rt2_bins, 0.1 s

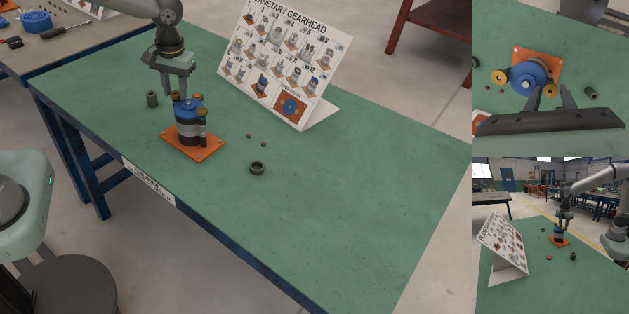R 515 175 964, 0 0 -100, -83 56 0, 37. Base. Camera 477 -624 1509, 18 68 -71, 97 -23 3

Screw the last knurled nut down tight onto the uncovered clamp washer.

0 128 128 127 128 128 173 169 128 128 128
